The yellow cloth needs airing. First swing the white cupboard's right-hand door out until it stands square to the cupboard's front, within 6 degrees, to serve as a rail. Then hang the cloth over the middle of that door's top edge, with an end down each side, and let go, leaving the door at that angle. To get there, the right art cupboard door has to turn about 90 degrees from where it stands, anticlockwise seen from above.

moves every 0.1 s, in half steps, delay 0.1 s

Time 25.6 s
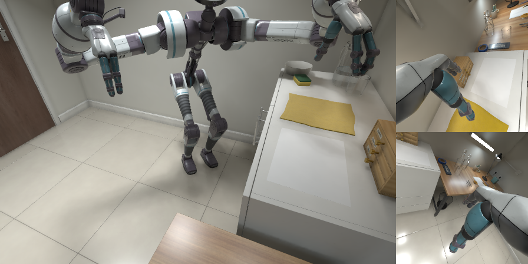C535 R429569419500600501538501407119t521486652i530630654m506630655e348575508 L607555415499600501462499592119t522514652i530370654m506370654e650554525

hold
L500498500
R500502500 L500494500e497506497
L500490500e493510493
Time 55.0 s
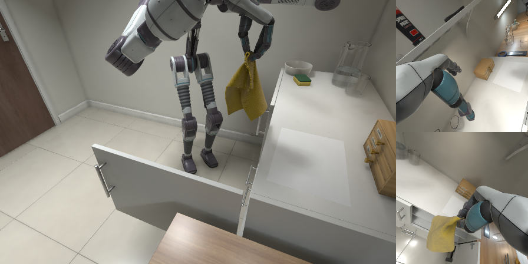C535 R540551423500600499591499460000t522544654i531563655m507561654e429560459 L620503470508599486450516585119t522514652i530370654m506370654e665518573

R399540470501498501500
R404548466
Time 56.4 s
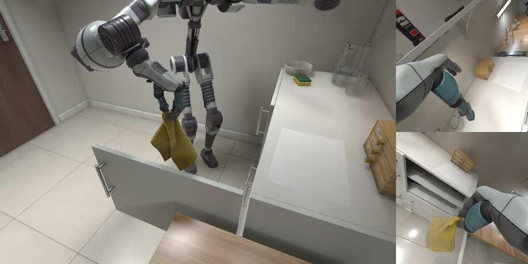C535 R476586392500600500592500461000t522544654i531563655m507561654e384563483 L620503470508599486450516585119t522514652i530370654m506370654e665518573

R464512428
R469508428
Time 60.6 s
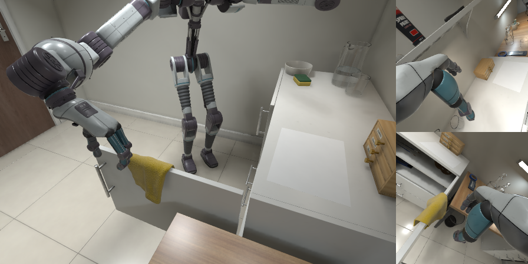C535 R438596359500600499592500461071t521512653i530604655m506603654e393558474 L620503470508599486450516585119t522514652i530370654m506370654e665518572

R472464520
R482476513
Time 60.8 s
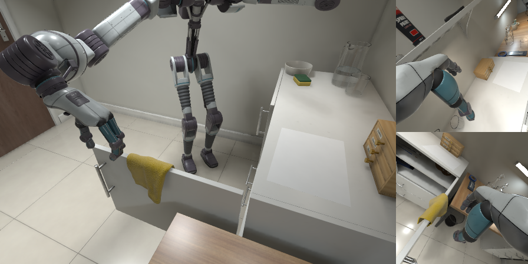C535 R434591362500600499592500461071t521512653i530604655m506603654e388556476 L620503470508599486450516585119t522514652i530370654m506370654e665518572

R491490505
R497496500
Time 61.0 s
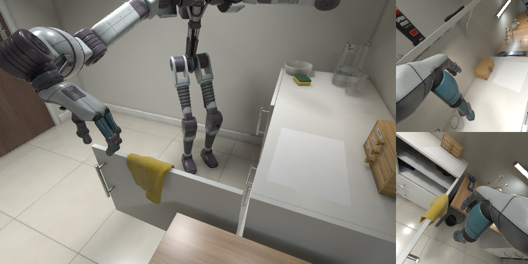C535 R432589363500600499592500461071t521512653i530604655m506603654e386555477 L620503470508599486450516585119t522514652i530370654m506370654e665518572

hold
hold
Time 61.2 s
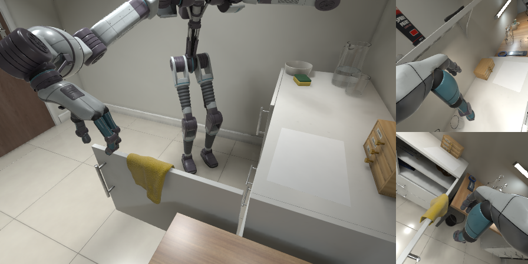C535 R432588363500600499592500461071t521512653i530604655m506603654e386555477 L620503470508599486450516585119t522514652i530370654m506370654e665518572

hold
hold
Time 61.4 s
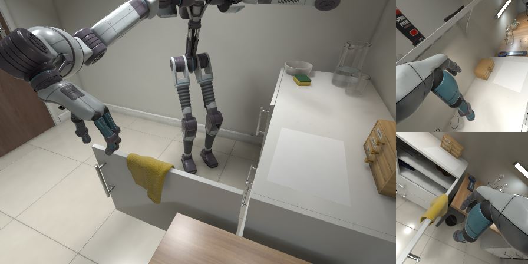C535 R432588363500600500592500461071t521512653i530604655m506603654e386555477 L620503470508599486450516585119t522514652i530370654m506370654e665518572

R500500500
hold
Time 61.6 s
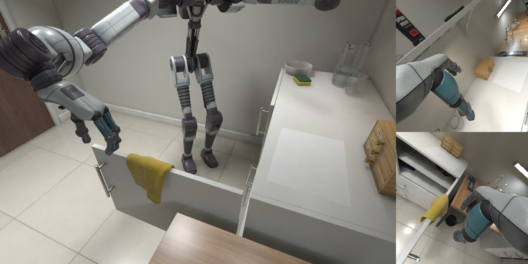C535 R432588363500600500592500461071t521512653i530604655m506603654e386555477 L620503470508599486450516585119t522514652i530370654m506370654e665518572

hold
hold
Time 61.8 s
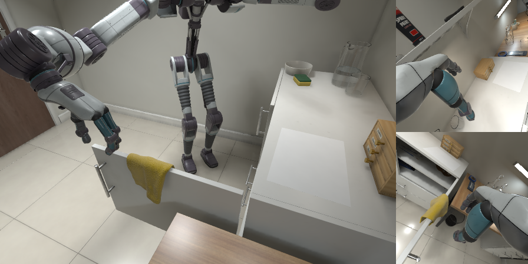C535 R432588363500600500592500461071t521512653i530604655m506603654e386555477 L620503470508599486450516585119t522514652i530370654m506370654e665518572

hold
hold
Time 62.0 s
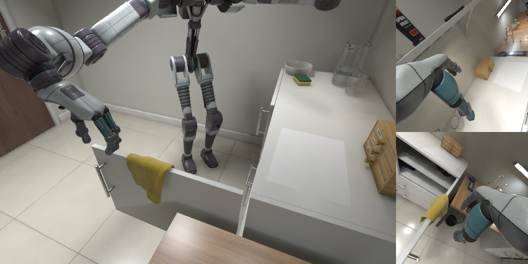C535 R432588363500600500592500461071t521512653i530604655m506603654e386555477 L620503470508599486450516585119t522514652i530370654m506370654e665518572

hold
hold
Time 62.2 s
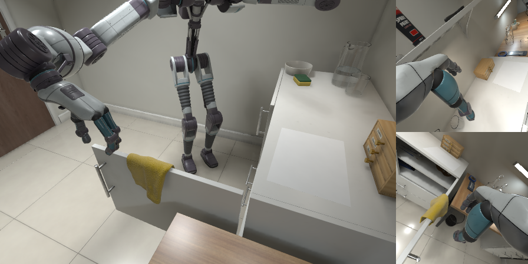C535 R432588363500600500592500461071t521512653i530604655m506603654e386555477 L620503470508599486450516585119t522514652i530370654m506370654e665518572

done
